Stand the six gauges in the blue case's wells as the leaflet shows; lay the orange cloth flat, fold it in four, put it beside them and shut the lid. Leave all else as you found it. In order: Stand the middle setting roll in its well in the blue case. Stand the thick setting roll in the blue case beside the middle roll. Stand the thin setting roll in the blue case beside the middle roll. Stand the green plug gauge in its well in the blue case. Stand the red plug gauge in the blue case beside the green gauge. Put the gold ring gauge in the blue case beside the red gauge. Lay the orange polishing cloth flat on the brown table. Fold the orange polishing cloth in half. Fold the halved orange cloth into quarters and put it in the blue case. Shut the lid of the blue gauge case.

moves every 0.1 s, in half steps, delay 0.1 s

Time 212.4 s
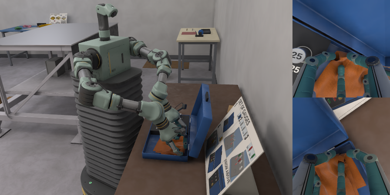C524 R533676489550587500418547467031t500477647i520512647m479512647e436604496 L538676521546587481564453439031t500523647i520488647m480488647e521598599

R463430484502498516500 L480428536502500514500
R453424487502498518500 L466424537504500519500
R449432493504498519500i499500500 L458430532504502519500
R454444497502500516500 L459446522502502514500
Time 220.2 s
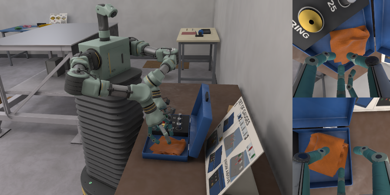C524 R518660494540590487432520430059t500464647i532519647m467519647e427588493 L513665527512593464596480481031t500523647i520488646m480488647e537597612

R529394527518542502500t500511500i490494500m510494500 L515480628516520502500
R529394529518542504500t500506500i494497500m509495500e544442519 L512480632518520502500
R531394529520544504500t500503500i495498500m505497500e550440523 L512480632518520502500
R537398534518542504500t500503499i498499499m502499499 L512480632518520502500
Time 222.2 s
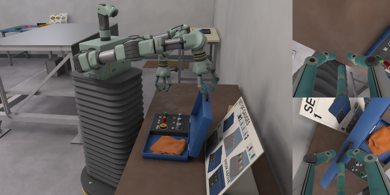C524 R569618525525597495405525518031t500476647i520512647m480511647e484570535 L522653618499600500576500435031t500523647i520488646m480488647e558576675

hold
hold
R494498499 L496498498
R490500499
hold
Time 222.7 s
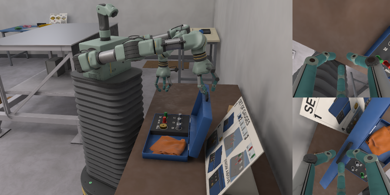C524 R569618525525597495405526518031t500476647i520512647m480511647e484570535 L522653618499600500576501435031t500523647i520488646m480488647e558576675

R492498499
hold
L498498500
hold
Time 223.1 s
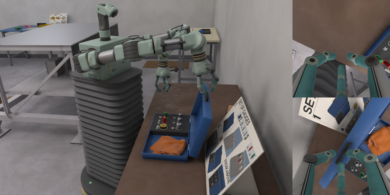C524 R569618524525597495405526518031t500476647i520512647m480511647e483570534 L522653617499600500576500435031t500523647i520488646m480488647e559576674

R494506501500500502500
R492518501501500508500
R486528502503500510500
R477530506503500510500
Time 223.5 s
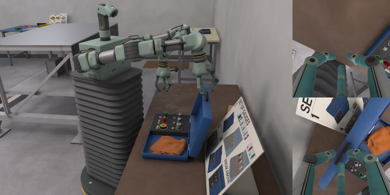C524 R568620524522597495404523518031t500476647i520512647m480511647e484571535 L522653617499600500576500435031t500523647i520488646m480488647e559576674

R463520506
R447506508500500500500
R432492511499500494500
R416492515499500490500
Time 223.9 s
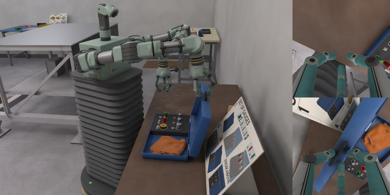C524 R563623525520598495404521518033t500474647i520512647m480511647e481571530 L523653617499600500576501435031t500523647i520488646m480488647e559576674

R406494516499500486500t500503499
R391500519498500484500
R381508522498500482500t500503499
R381516524496500479500t500503499m500502500
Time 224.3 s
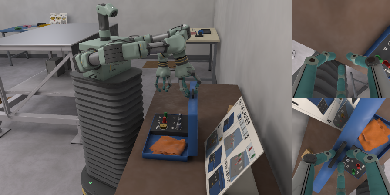C524 R547622528528596494406529518031t500476647i520512647m480511646e464568514 L522653617499600500576500435031t500523647i520488646m480488647e559576674

R391522523498500482500
R410522519498500484500t500502500
R430518515499500488500t500500501
R455512511499500492500t500499501m500499500
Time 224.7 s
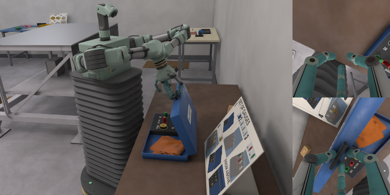C524 R529626532539592492410540517030t500478646i520512647m480512646e446570503 L522653617499600500576500435031t500523647i520488646m480488647e559576674

Rt500498500
R492500503
hold
hold
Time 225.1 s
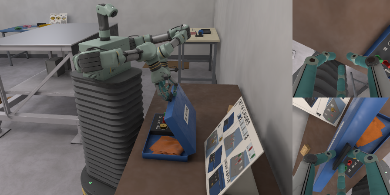C524 R525628532542591492411542517031t500477646i520512647m480512646e441572500 L522653617499600500576501435031t500523647i520488646m480488647e559576674

hold
hold
hold
R502496502
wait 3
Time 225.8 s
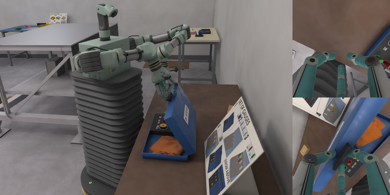C524 R525627532541591492411542517031t500476646i520512647m480512646e441572500 L522653617499600500576500435031t500523647i520488646m480488647e559576674

Rt500495500
Rt500482501
Rt500476503
Rt500476502
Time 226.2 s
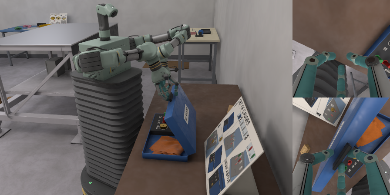C524 R526627532541591492411542517038t500466647i520512647m480512646e441572500 L522653617499600500576500435031t500523647i520488646m480488647e559576674

Rt500479500
Rt500483500
Rt500488500
Rt500492500
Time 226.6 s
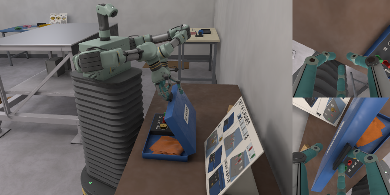C524 R526627532541591492411542517056t500440649i520512647m480512646e441572500 L522653617499600500576500435031t500523647i520488646m480488647e559576674

Rt500492500
Rt500492500
Rt500493500
Rt500493499
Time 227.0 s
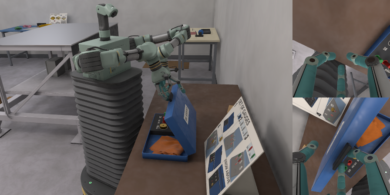C524 R526627532541591492411542517062t500430649i520512647m480512646e441572500 L522653617499600500576500435031t500523647i520488646m480488647e559576674

Rt500492499
R496500502t500492499
R481510504500500496500t500493498
R461522508503500494500t500492497
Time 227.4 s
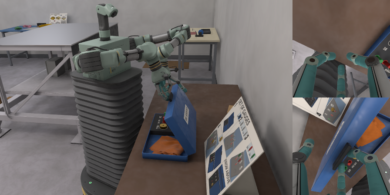C524 R525628532541591492411542517069t500420648i520512647m480512646e441572500 L522653617499600500576500435031t500523647i520488646m480488647e559576674

R434542511503498490500t500492497
R418560513503498488500
R410576515503498486500
R414588517505496487500
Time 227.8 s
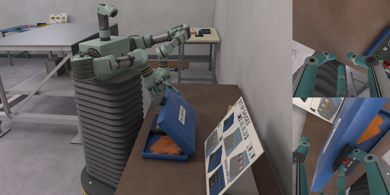C524 R515636534547588493414547517074t500412644i520512647m480512646e433577496 L522653617499600500576500435031t500523647i520488646m480488647e559576674

R422596516506494485500
R432602515503494486500
R442606512501494486500e440580494
R453606511501492486500e448574498
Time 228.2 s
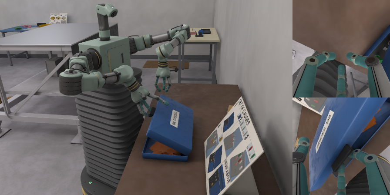C524 R502653536554584497417554516075t500412644i520512647m480512647e419591492 L522653617499600500576500435031t500523647i520488646m480488647e559576674

R467596509501492488500e458570502
R477580508499494490500e467570505
R487554509499494494500e469574507
R491532507e466582513
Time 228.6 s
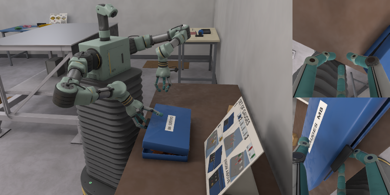C524 R496669538560580500421560513075t500412644i520512647m480513647e411604492 L522653617499600500576501435031t500523647i520488646m480488647e559576674

R491516505500498498500e460588518
R495512506500498498500e461600526
R493512505e458612536
R486510499500500498500e453606543
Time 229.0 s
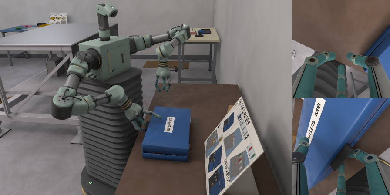C524 R496673538561579501421561511075t500412644i520512647m480512647e405619495 L522653617499600500576501435031t500523647i520488646m480488647e559576674

R476488499e461552524
R472464501498504502500e482500502
R488442503497506514500
R508434503497508528500
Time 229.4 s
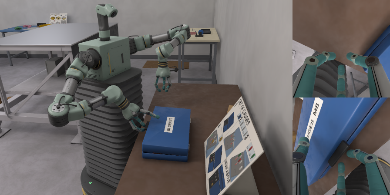C524 R492671538561579500421561511075t500412644i520512647m480512647e398630499 L522653617499600500576500435031t500523647i520488646m480488647e558576674

R526440501498510540500 L500500502
R536450498497510544500
R551464495498510542500
R561478492498508534500
